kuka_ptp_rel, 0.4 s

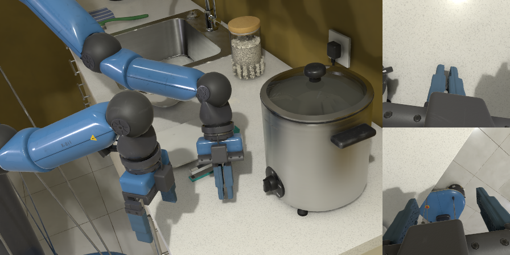R joints -5 34 80 0 -114 5, 617 -166 129, 0 0 -100, 0 -100 0, 94. L joints -13 41 48 19 -77 -60, 682 7 46, 14 -36 -92, -94 -33 -1, 9. Torso joints 785. Camera 1003 -679 726, -40 73 -55, 91 38 -15

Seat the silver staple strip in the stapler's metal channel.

R: PTP_REL {A1 0.07, A2 -0.02, A3 0.02, A4 0.04, A5 0.01, A6 -0.06}
L: PTP_REL {A1 5.12, A2 -3.13, A3 8.49, A4 2.18, A5 -20.38, A6 -34.50}
L: GRIP(8.0)
